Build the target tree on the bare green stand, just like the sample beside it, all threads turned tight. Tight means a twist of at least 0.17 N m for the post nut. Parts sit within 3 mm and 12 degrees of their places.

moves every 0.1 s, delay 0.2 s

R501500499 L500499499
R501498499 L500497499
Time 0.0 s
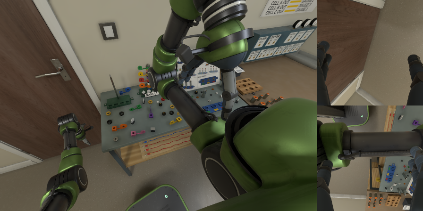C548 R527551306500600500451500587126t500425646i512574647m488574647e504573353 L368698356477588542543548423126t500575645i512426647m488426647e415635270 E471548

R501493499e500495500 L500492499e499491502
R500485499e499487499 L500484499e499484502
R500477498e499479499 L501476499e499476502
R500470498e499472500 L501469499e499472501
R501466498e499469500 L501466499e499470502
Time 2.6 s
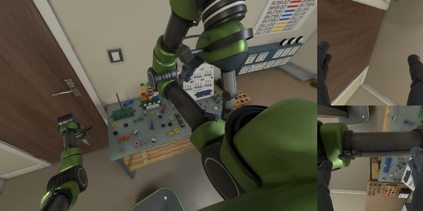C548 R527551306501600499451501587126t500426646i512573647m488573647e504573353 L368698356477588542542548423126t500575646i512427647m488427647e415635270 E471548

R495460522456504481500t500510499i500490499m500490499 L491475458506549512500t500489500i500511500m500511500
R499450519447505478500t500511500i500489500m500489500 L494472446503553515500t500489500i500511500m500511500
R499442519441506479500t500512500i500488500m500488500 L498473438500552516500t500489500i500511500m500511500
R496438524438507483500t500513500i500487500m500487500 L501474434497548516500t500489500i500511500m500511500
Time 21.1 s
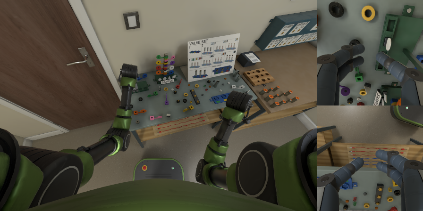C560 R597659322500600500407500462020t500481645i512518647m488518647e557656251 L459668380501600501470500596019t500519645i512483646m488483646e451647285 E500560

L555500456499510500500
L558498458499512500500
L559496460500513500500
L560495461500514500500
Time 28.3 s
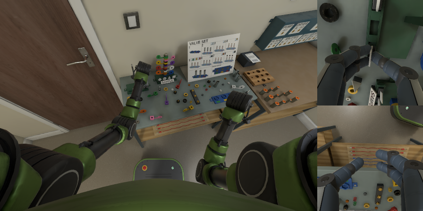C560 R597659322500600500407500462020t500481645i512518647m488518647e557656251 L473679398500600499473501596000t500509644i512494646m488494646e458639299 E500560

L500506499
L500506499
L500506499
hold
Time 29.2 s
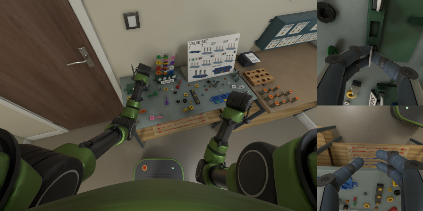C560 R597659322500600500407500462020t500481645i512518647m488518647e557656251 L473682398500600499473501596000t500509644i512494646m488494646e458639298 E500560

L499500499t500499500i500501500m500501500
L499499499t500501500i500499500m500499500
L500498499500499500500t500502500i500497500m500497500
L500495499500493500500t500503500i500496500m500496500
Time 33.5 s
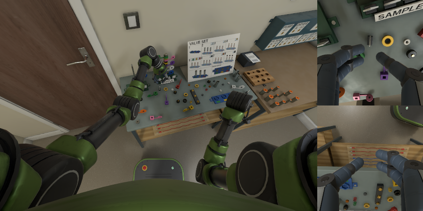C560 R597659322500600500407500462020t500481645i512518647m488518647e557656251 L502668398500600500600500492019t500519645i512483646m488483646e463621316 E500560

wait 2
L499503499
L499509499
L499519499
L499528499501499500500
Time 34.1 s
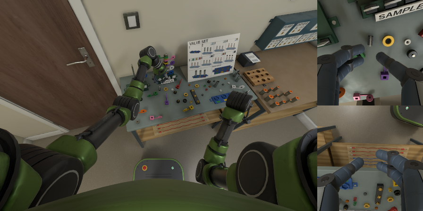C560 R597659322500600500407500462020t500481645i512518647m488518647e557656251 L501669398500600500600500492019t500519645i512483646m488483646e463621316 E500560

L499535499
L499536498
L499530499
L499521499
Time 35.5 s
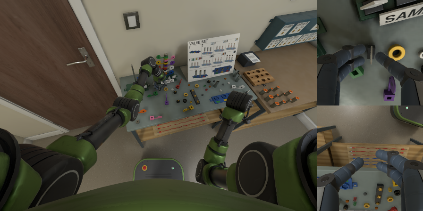C560 R597659322500600500407500462020t500481645i512518647m488518647e557656251 L501686398500600500600500493015t500517645i512485646m488485646e462622316 E500560

Lt500497500i500504500m500504500
Lt500497500i500504500m500505500
Lt500497500i500504500m500505500
Lt500497501i500504500m500505500
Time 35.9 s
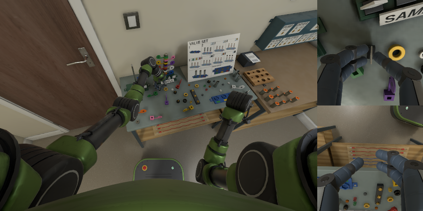C560 R597659322500600500407500462020t500481645i512518647m488518647e557656251 L501686398500600500600500493006t500513645i512490646m488490646e462622316 E500560

Lt500497501i500505500m500504500
Lt500498500
Lt500496498i500503499m500503499
Lt500492495i500506496m500507496
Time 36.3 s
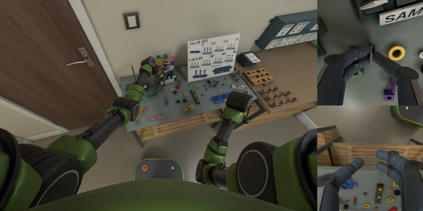C560 R597659322500600500407500462020t500481645i512518647m488518647e557656251 L501686398500600501600500493001t500511646i512493647m488493647e462622316 E500560

Lt500488494i500509495m500509495
L499495499
L497488498m500509496
L489479493500499500500
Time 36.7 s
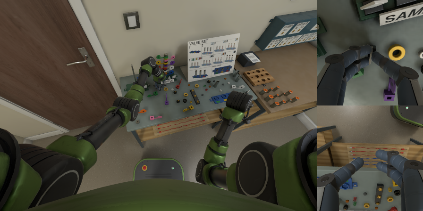C560 R597659322500600500407500462020t500481645i512518647m488518647e557656251 L501686398500600500600500493000t500509644i512494646m488495646e462622316 E500560

L476471486500496500500
L461468478500493500500
L450470471500489500500
L442476467500485500500
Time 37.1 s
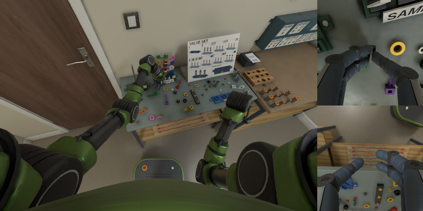C560 R597659322500600500407500462020t500481645i512518647m488518647e557656251 L497679396500600501600500496000t500509644i512494646m488495646e459628311 E500560

L438482464499483500500
L437486464499482500500
L436489464499482500500
L436492464499481501500
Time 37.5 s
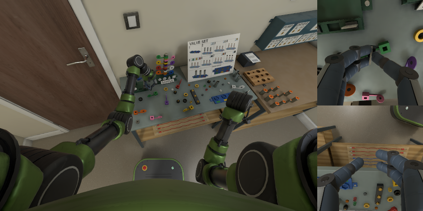C560 R597659322500600500407500462020t500481645i512518647m488518647e557656251 L481672388500600501600500509000t500509644i512494646m488495646e452637302 E500560

L436494463500480501500
L436496463500479500500
L436497464500479500500
L436497464499479500500
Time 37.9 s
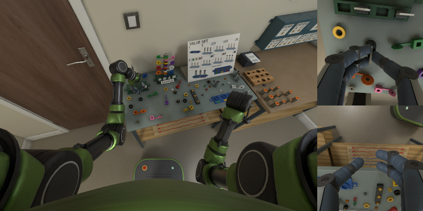C560 R597659322500600500407500462020t500481645i512518647m488518647e557656251 L461669376500600501596500530000t500509644i512494646m488495646e444645290 E500560

L436498465499478501500
L436498465499477501500
L436498466500476500500
L437498467500475500500
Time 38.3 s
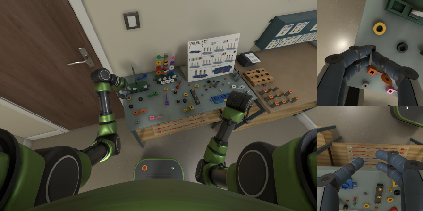C560 R597659322500600500407500462020t500481645i512518647m488518647e557656251 L440668365500600501586500552000t500509644i512494646m488495646e439650279 E500560

L438498469500475500500
L439498471500475501500
L440499472500475501500
L441499473500475501500
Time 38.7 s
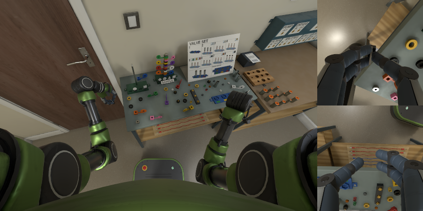C560 R597659323500600500407500462020t500481645i512518647m488518647e557656251 L420668354501600501568499573000t500509644i512494646m488495646e435652270 E500560

L442499474500475501500
L442499475500475500500
L442499476500475500500
L441500477500475500500
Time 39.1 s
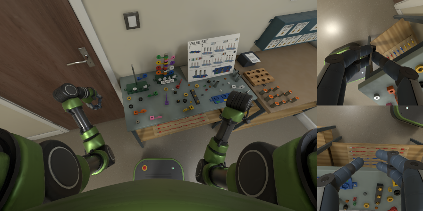C560 R597659323500600500407500462020t500481645i512518647m488518647e557656251 L400668346500600501545499589000t500509644i512494646m488495646e432653265 E500560

L441500478499475501500
L440500480500475501500
L439500481500475501500
L438501482500475501500
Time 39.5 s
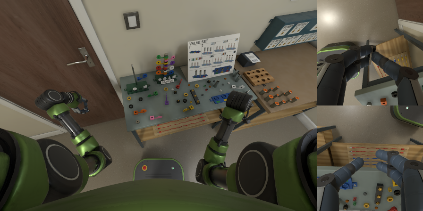C560 R597659323500600500407500462020t500481645i512518647m488518647e557656252 L381668338501600501518499598000t500509644i512494646m488495646e428653264 E500560

L437501483500475500500
L437501483500475501500
L437501483500474501500
L440502484500475501500
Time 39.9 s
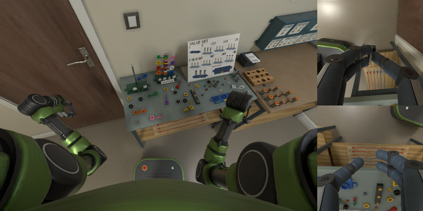C560 R598659323500600500407500462020t500481645i512518647m488518647e557656252 L361668333500600500490500600000t500509644i512494646m488495646e422651265 E500560

L444503485500476501500
L453503487500480500500
L465503490500484501500
L478502494500490501500
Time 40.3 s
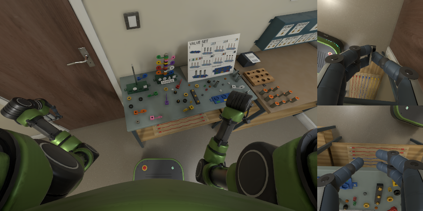C560 R598659323500600500407500462020t500481645i512518647m488518647e558656252 L341669328500600500463500593000t500509644i512494646m488495646e413648267 E500560

hold
hold
L500499499
hold
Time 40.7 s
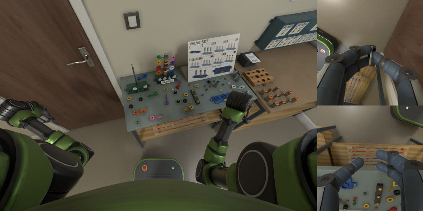C560 R598659323500600500407500462020t500481645i512518647m488518647e558656252 L332671325500600500450500587000t500509644i512494646m488495646e409646268 E500560

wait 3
L502499500
L503499500
hold
L502498499
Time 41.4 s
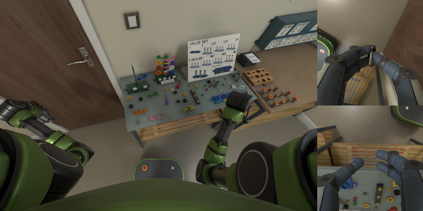C560 R598659323500600500407500462020t500481645i512518647m488518647e558656252 L332671325500600500450500586000t500509644i512494646m488495646e409646268 E500560

hold
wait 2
B501498499
B503491497
B506482493
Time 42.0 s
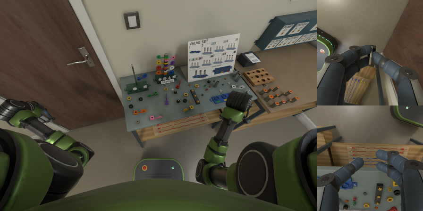C560 R598659323500600500407500462020t500481645i512518647m488518647e558656252 L332671325500600500450500586000t500509644i512494646m488495646e409646268 E500560

B509472489
B512464485
B514456483
B516449480
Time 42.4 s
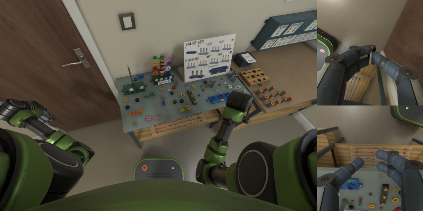C560 R599659323501600500407501462020t500481645i512518647m488518647e559656252 L333671326500600501450500586000t500509644i512494646m488495646e411646268 E500560

B517443478
B519440476
B520437475
B520435474
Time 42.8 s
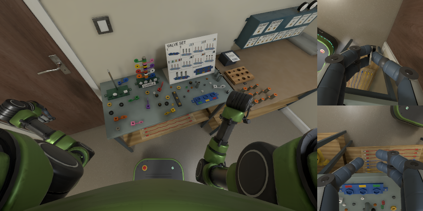C560 R598659323501600500407501462020t500481645i512518647m488518647e558656252 L333671325500600500450500586000t500509644i512494646m488495646e410646268 E500560

B520435474
B520436475
B519439476
B518444477
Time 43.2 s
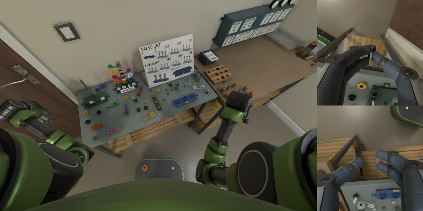C560 R598659322500600500407500462020t500481645i512518647m488518647e558656251 L332671325500600500450500586000t500509644i512494646m488495646e409646267 E500560

B516450479
B514456482
B512463486
B509471489
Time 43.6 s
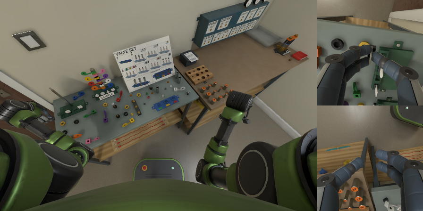C560 R597659322500600500407500462020t500481645i512518647m488518647e557656251 L331670325499600500450499586000t500509644i512494646m488495646e408646267 E500560

B506481492
B503491496
hold
hold
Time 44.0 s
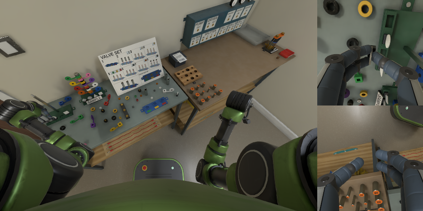C560 R597660322500600500407500462020t500481645i512518647m488518647e556656251 L331670325499600500450499586000t500509644i512494646m488495646e408646267 E500560

hold
hold
hold
hold
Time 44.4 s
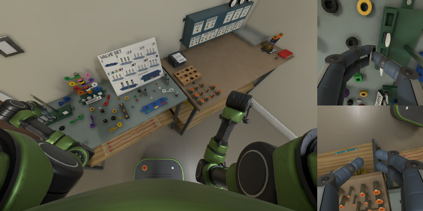C560 R598659323501600500407501462020t500481645i512518647m488518647e558656252 L332671325500600500450500586000t500509644i512494646m488495646e410646268 E500560

hold
hold
L500500500
L499505507
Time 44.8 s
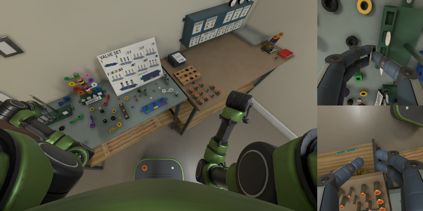C560 R597659323500600500407500462020t500481645i512518647m488518647e557656252 L332671325500600500450499586000t500509644i512494646m488495646e409646268 E500560

L497511514500499500500
L496516520
L495518520
L497514514500499500500
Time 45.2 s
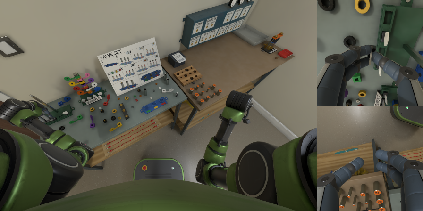C560 R598659323500600500407500462020t500481645i512518647m488518647e558656252 L331673328500600500449500586000t500509644i512494646m488495646e409646269 E500560

hold
hold
hold
hold
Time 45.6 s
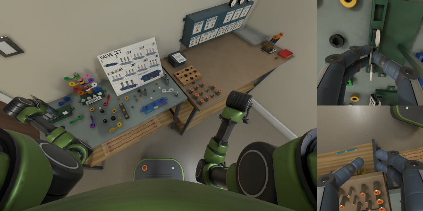C560 R598659323500600500407500462020t500481645i512518647m488518647e558656251 L330677333500600500448500586000t500509644i512494646m488495646e408645271 E500560

hold
L500499500
L501501501500501500500
L501502502500503500500
